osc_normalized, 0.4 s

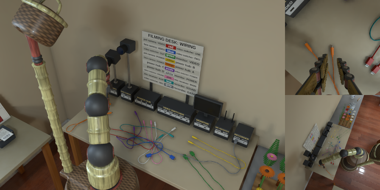R 575 403 966, -1 0 -100, -63 -77 0, 24. Base. Camera -596 -626 2271, 66 41 -63, 52 -85 -1

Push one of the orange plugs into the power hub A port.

[0.002, 0.001, -0.253, -0.011, -0.008, 0.000, 0.64, 0.000, 0.000, 0.000]
